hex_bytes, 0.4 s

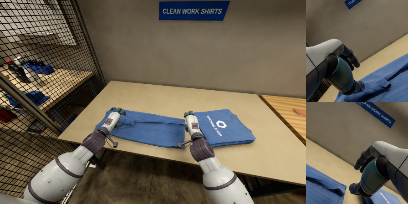R 234 576 440, 7 74 67, 8 -68 73, 44, tips 22 25 153, 30 90 154, 6 90 155. L -221 578 465, 15 74 66, -17 67 -72, 44, tips 22 -26 153, 30 -90 154, 5 -91 155. Base. Head 10 42. Camera 680, 0 67 74, 100 0 0

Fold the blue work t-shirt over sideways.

6B08806129858D66E0A1280080080080080080080080080095F6C66A86738DE925A12800800800800800800800800800800800800800800
